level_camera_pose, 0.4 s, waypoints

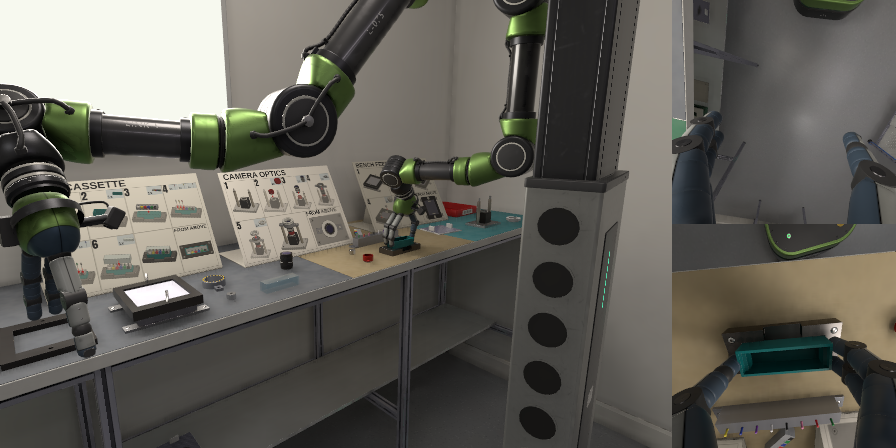R 210 338 1307, -9 99 6, -77 -3 -64, 92, tips 0 -54 145, 12 55 147, -12 55 147. L -322 214 447, 0 100 0, 75 0 -66, 126, tips 0 75 145, 12 -74 147, -12 -74 147. Base. Camera 379, 0 21 98, 100 1 0
R552584577491599506423497436092t500500500i500500500m500500500 L420553362500600500575500434126t500500500i500500500m500500500 B500500500

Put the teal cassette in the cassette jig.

R552585577498600502423499436077t500515500i500487501m500487501
